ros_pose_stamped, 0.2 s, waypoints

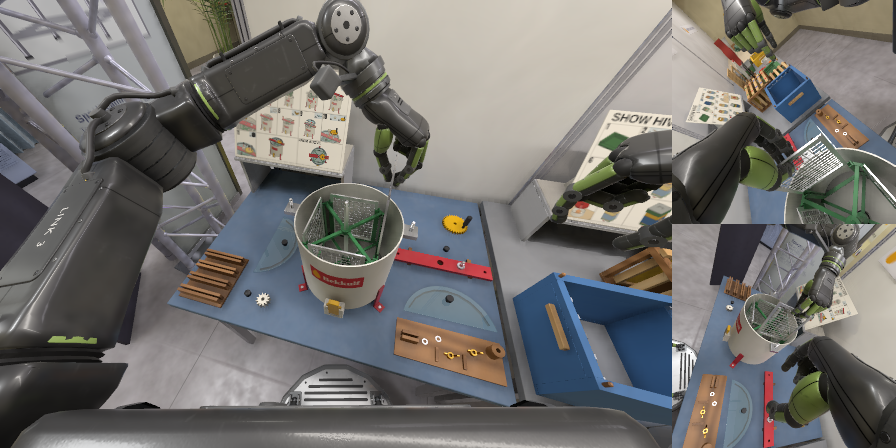R 264 -307 1191, 0 0 -100, 65 76 0, 30, tips 15 16 124, 15 78 125, 6 44 74, -10 40 66, -21 39 59. L 423 -110 1139, -4 -5 -100, 36 93 -6, 0, tips 14 -37 124, 23 -52 125, 4 -50 125, -10 -43 56, -22 -42 51. Base. Camera 99 -3 1396, 64 0 -77, 0 -100 0
right_pose: {position: {x: 0.2644, y: -0.3070, z: 1.1907}, orientation: {x: -0.345, y: -0.939, z: 0.001, w: 0.001}}
right_gripper: {position: 0.0295}
right_thumb: {thumb_x: 0.0152, thumb_y: 0.0162, thumb_z: 0.1243}
right_index: {index_x: 0.0155, index_y: 0.0776, index_z: 0.1254}
right_middle: {middle_x: 0.0060, middle_y: 0.0438, middle_z: 0.0739}
right_ring: {ring_x: -0.0100, ring_y: 0.0399, ring_z: 0.0657}
right_little: {little_x: -0.0211, little_y: 0.0389, little_z: 0.0595}
left_pose: {position: {x: 0.4235, y: -0.1101, z: 1.1389}, orientation: {x: -0.183, y: -0.983, z: 0.026, w: 0.014}}
left_gripper: {position: 0.0000}
left_thumb: {thumb_x: 0.0137, thumb_y: -0.0375, thumb_z: 0.1237}
left_index: {index_x: 0.0232, index_y: -0.0518, index_z: 0.1246}
left_middle: {middle_x: 0.0039, middle_y: -0.0501, middle_z: 0.1249}
left_ring: {ring_x: -0.0100, ring_y: -0.0430, ring_z: 0.0556}
left_little: {little_x: -0.0220, little_y: -0.0419, little_z: 0.0511}
base: {forward: 0.0000, left: 0.0000, turn_left: 0.000}

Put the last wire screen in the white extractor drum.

right_pose: {position: {x: 0.2643, y: -0.3068, z: 1.1908}, orientation: {x: -0.343, y: -0.939, z: -0.001, w: 0.001}}
right_gripper: {position: 0.0306}
right_thumb: {thumb_x: 0.0152, thumb_y: 0.0155, thumb_z: 0.1243}
right_index: {index_x: 0.0155, index_y: 0.0781, index_z: 0.1253}
right_middle: {middle_x: 0.0060, middle_y: 0.0439, middle_z: 0.0736}
right_ring: {ring_x: -0.0100, ring_y: 0.0400, ring_z: 0.0648}
right_little: {little_x: -0.0215, little_y: 0.0388, little_z: 0.0593}
left_pose: {position: {x: 0.4235, y: -0.1094, z: 1.1370}, orientation: {x: -0.192, y: -0.981, z: 0.025, w: 0.019}}
left_thumb: {thumb_x: 0.0124, thumb_y: -0.0554, thumb_z: 0.1167}
left_index: {index_x: 0.0216, index_y: -0.0445, index_z: 0.1215}
left_middle: {middle_x: 0.0052, middle_y: -0.0416, middle_z: 0.1205}
left_ring: {ring_x: -0.0103, ring_y: -0.0424, ring_z: 0.0557}
left_little: {little_x: -0.0210, little_y: -0.0406, little_z: 0.0517}
base: {forward: -0.0002, left: 0.0003, turn_left: 0.000}
